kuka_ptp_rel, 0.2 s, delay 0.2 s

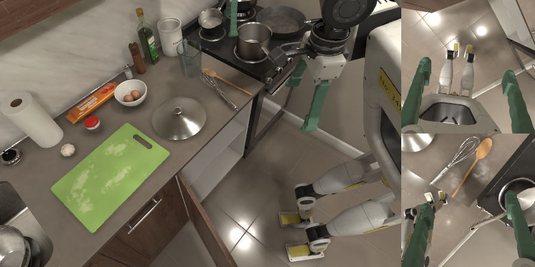R joints 8 131 13 104 -72 37 120, 449 -549 1064, 0 0 -100, 0 -100 0, 124. L joints 161 0 -86 99 -84 48 -166, 354 -33 1166, 0 0 -100, 0 -100 0, 124. Torso joints 504. Camera 589 347 1622, 1 -57 -82, -100 6 -5

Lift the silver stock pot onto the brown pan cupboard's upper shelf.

R: PTP_REL {A1 0.82, A2 -1.78, A3 -0.37, A4 2.12, A5 1.41, A6 -1.70, A7 -2.20}
L: PTP_REL {A1 -2.60, A2 1.86, A3 -1.33, A4 -0.76, A5 5.39, A6 0.72, A7 5.87}
